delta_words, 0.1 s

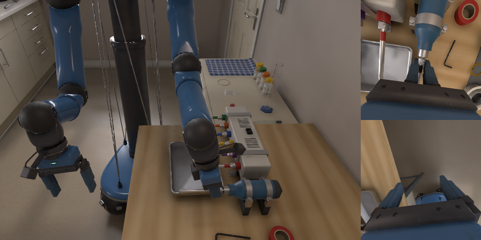R -285 564 400, 18 97 -18, -98 18 -2, 94. L 108 586 414, 26 97 0, 4 -1 -100, 17. Camera 1520, 1 62 78, 100 -1 0

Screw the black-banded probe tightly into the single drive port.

R right 0 L down 2 near 1 tipnear 7 open 15
